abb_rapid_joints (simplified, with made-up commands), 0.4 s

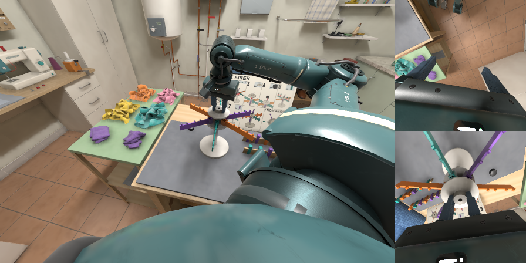R joints 95 85 -82 122 -94 104 -77, 357 -410 248, 8 -19 -98, 93 38 0, 28. L joints -26 142 59 87 -43 107 -138, 387 228 506, 0 0 -100, 0 100 0, 110. Torso joints 441. Base. Head -42 44. Camera 90 -55 543, 54 -48 -69, -67 -74 0
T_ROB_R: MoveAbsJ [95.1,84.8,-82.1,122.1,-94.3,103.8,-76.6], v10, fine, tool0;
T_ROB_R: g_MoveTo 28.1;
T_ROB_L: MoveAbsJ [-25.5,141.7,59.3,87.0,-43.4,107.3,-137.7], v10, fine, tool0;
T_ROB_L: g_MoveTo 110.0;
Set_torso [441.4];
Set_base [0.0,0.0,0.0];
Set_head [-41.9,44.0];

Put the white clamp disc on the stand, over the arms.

T_ROB_R: MoveAbsJ [94.2,85.1,-82.6,122.3,-95.1,102.6,-76.7], v20, fine, tool0;
T_ROB_R: g_MoveTo 0.0;
Set_base [0.1,0.1,0.0];
Set_head [-41.8,43.9];
